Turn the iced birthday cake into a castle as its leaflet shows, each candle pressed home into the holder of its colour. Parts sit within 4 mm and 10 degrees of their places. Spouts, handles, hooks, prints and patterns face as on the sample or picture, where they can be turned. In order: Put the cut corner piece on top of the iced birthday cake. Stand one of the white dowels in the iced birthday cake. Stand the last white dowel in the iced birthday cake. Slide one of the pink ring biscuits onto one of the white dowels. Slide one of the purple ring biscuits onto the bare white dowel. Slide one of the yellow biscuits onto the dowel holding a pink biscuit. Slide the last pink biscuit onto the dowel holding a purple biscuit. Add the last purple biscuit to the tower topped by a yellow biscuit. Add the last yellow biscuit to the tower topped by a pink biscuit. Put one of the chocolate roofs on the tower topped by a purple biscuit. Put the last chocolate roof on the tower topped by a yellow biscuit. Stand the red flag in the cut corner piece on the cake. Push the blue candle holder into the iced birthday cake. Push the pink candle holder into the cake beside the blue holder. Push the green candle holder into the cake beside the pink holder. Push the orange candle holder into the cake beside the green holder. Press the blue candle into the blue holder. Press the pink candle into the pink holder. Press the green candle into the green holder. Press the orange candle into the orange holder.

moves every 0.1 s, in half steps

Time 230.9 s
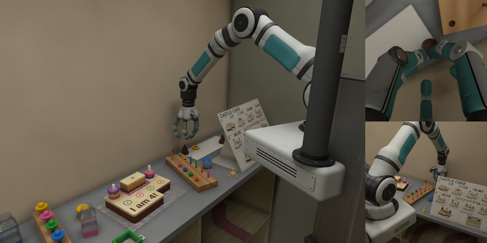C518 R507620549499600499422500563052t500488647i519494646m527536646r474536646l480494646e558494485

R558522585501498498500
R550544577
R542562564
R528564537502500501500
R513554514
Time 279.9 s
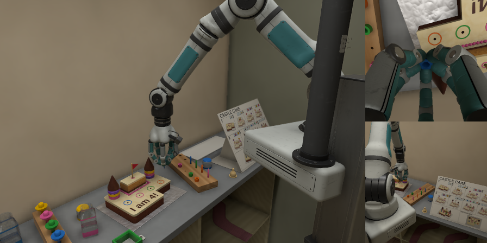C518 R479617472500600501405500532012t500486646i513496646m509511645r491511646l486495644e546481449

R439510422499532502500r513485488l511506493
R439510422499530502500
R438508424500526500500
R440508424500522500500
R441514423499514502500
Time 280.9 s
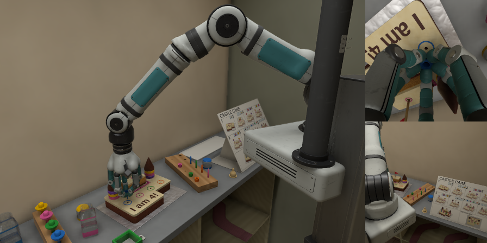C518 R451627438500600501418500557012t500486646i513496646m509512645r492512646l486496644e529498434

hold
Ri484502490m490490492r512485488l511504493
R502500501
R503504499
R504510500
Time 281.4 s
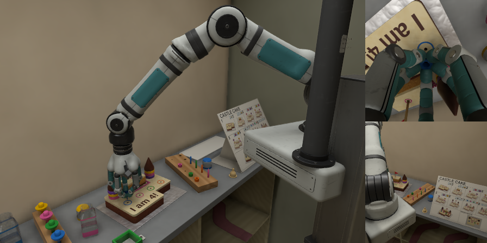C518 R451628438500600500418499557012t500486646i513496646m509512645r492511646l486495644e529498434

R504516500
R503520499
R503520499
R503520499
R502518501
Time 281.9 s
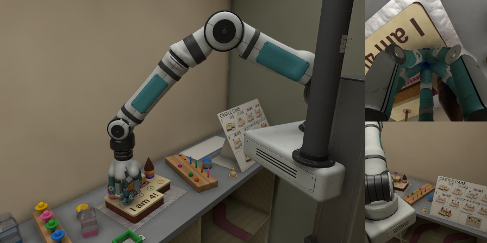C518 R451633438500600500418499557012t500486646i513496645m509512645r492511646l486495644e527501434

R502516501
hold
hold
R504498500
R504494500t500511494i485503492
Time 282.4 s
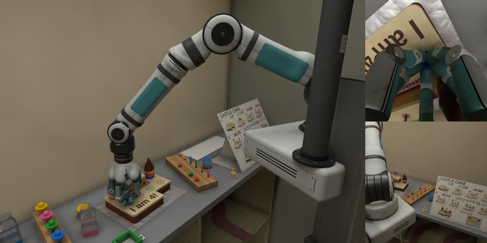C518 R451635438500600500418499557012t500486646i513496646m509512645r492511646l486495644e526502434

hold
hold
hold
R503496499t500495499i503499500m502503500r498503500l497499500
hold
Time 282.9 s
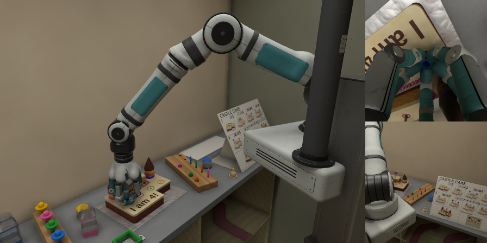C518 R451635439500600500418499557015t500484645i514496646m509513645r491512646l484495644e527502434

Rt500495500i503499500l497499500
Ri503499500m502503500r498503500l497499500
Rt500499501i503499500m502503501r498503500l497499500
Ri503499500l497499501
Rr499501501l499500502
Rm500500502l501501501
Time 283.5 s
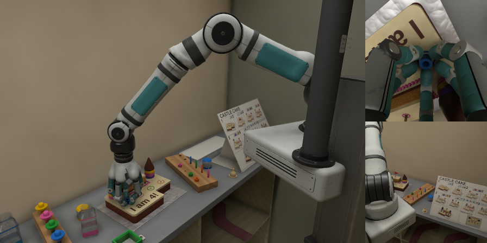C518 R451634439500600500418499557024t500480646i519494646m512517646r488516646l480493645e527502434

Ri500500501m500500501l502501501
Rl500500501
Rt500499500
hold
R503494499i500499500
R503472499500502500500i501499499
R504446502500504500500
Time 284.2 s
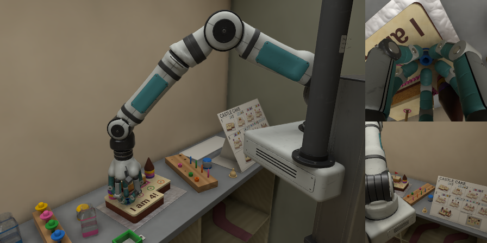C518 R451631438500600500419500558025t500479646i519493646m512516646r488516647l481494646e527500434

R508420506500506500500
R514408516502508501500
R530422542501508503500i500500501
R547448567501508503500
R557474583502510501500
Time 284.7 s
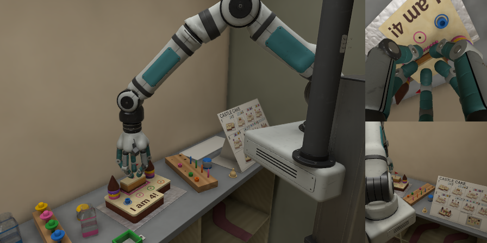C518 R459612450498600501423497564025t500479646i520493647m512516646r488516647l481494646e538486437

R558494588502510501500
R559504591502510501500
R560508589502508501500
R561508587504508502500
R561508587504510502500
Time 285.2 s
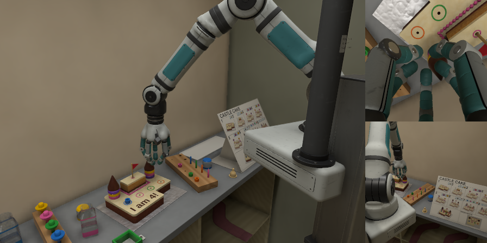C518 R475614475496600503429495571025t500479646i520493647m512516646r488516647l481494646e546480448

R560508589502510501500
R560510589502510501500
R558512588504510502500
R560518585504508500500
R555536577502508501500
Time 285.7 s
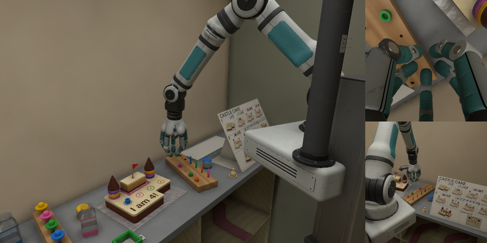C518 R490619499496600505436493576025t500479646i520493647m512516646r488516647l481494646e552480460

R547552567502510501500
R531554545502508501500
R515546519502504501500
R507526504502502501500
R504508500
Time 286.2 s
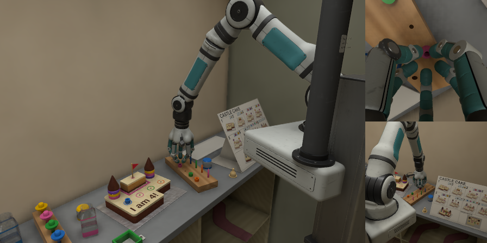C518 R496631507495600506440493580025t500479646i520493647m512516646r488516647l481494646e549486468

R503498499
hold
Rt500504501i498501500m502503501r497503500l502501501
Rm502503501
Rt500504500m502503500r498503500
hold
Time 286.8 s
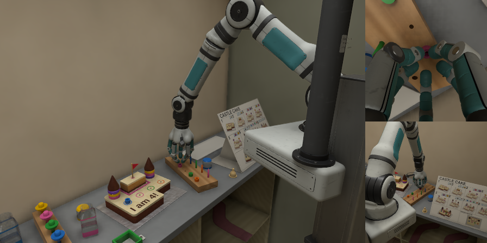C518 R496630507495600506440492580027t500484647i518494647m514519647r486519647l482495647e549486468

hold
hold
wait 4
R503514499
R503528499
R503532499
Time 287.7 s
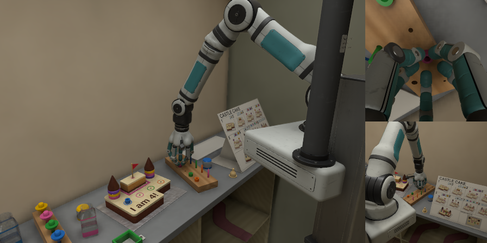C518 R496635507495600506440493580027t500484647i518494647m514520647r486520647l483495647e548488469

R503526499502500501500
R503514499
hold
Rt500499500l500499499
Rt500499501
Rt500501500i498501500m499499500r501498500l503500500
Rt500504500i495502500m497496500r503495500l504501500
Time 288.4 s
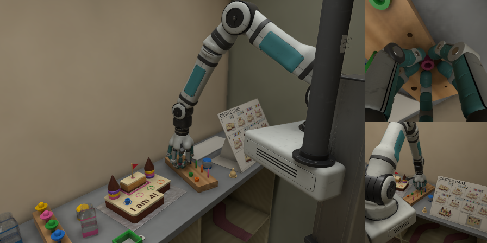C518 R496637507495600506440492579026t500485646i518494647m514520647r486519647l483494646e546491470

Rt500505500i495502500l504502500
Ri494502500m497496500r504495500l505502500
Rt500505500i494502500m497496500r504495500l505502500
Rt500505500i499500499m497496500r501499499l503501500
Rt500501499i497501498m499498499r503497498
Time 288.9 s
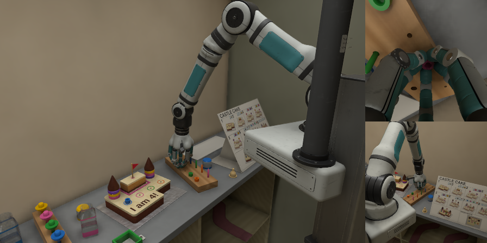C518 R496637507495600506440492580016t500490648i513496648m511515648r489515648l487496648e547491470

Rt500505496i490503494m495493495r507491494l510503494
Rt500510493i483505490m491487491r511485490l516505490
Rt500513492i480506487m488485489r513482488l519506487
hold
Ri481506488r513484488l516508489
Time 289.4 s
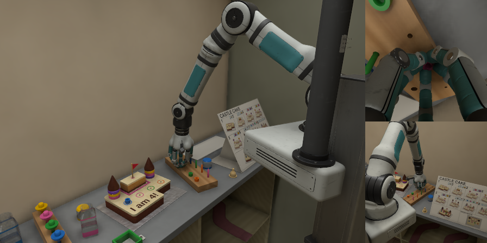C518 R496638507495600506440492579013t500491646i511497647m510514646r489513647l490495646e546491470

hold
Ri482506489m490484489l516509489
hold
R503494499
R503478499
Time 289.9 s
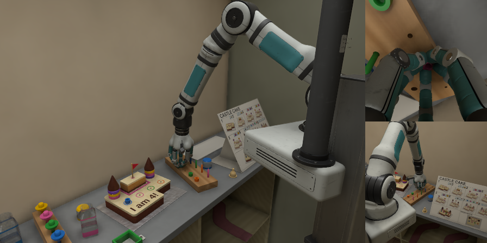C518 R496637507495600506440492579013t500491646i511496647m510514646r489514647l490496646e547491470

R504458497
R503434495500498500500
R497418489500496500500i483507488m489485489l515509489
R482422469500494500500
R468440443500492500500
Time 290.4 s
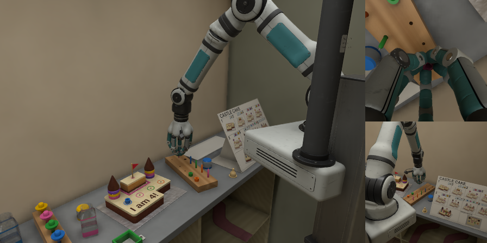C518 R494620504494600507438491578013t500491646i511496646m510514646r489514647l490496646e553480463

R458466425500492500500
R451488415498494499500
R451502412498492499500
R451508412500492500500i483508489l515510489
R451510412500492500500
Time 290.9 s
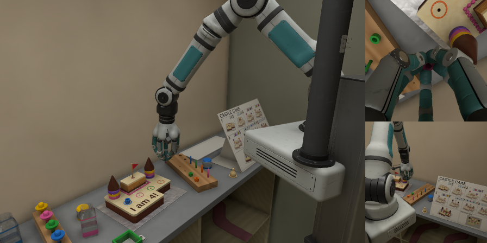C518 R480617482495600506432492573013t500491646i511496646m510514646r489514647l490496646e548479452

R451510412499492502500
R451510412499492502500
R451512412499494502500
R450516414500494500500
R453520420500492500500
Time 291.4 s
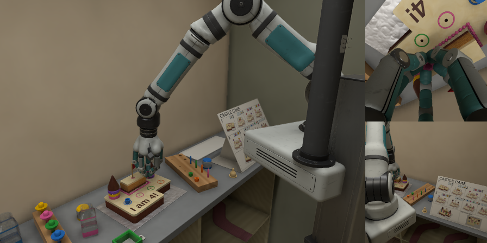C518 R466621458495600506427492568013t500491646i511497647m510514646r489514647l490496646e539485441

R467528441499492502500
R484530465
R496520487t500510494m488485489r514484488l515510489
hold
hold
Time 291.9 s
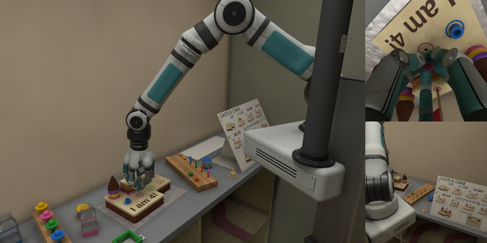C518 R460627449494600506425492566013t500491646i511497647m510514646r489514647l490496646e534490437

hold
R504502497
R504508497
R504514497
R503518499
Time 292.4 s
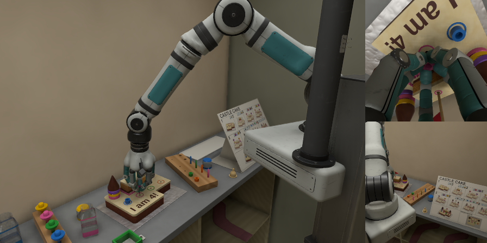C518 R461629448494600505425492566013t500491646i511497647m510514646r489514647l490496646e534491437

R503522499
R502522501
R502518501l514511489
R503514499
R503508499
